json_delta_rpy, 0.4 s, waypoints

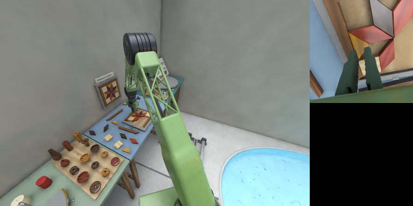R 824 214 54, 0 0 -100, -62 -79 0, 13. Base. Head -12 36. Camera 26 176 721, 79 -17 -58, -21 -98 0

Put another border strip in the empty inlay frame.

{"arm": {"position": {"x": 0.2, "y": -0.2, "z": 24.2}, "rotation": {"roll": -0.1, "pitch": 0.0, "yaw": 0.0}}, "base": {"forward": 0.1, "left": 0.0, "turn_left": 0.0}, "head": {"pan": 0.2, "tilt": 0.0}}
